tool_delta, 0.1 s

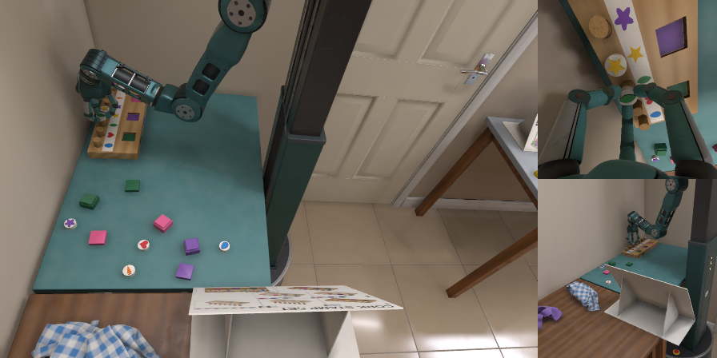R -424 843 894, 0 100 0, 70 0 -71, 22, tips 0 -19 151, 16 10 152, -18 10 151. Base. Camera 919, 13 77 63, 99 -16 0

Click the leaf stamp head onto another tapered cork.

R500501509500500498485t500525486i469481476m530482478 B500500500
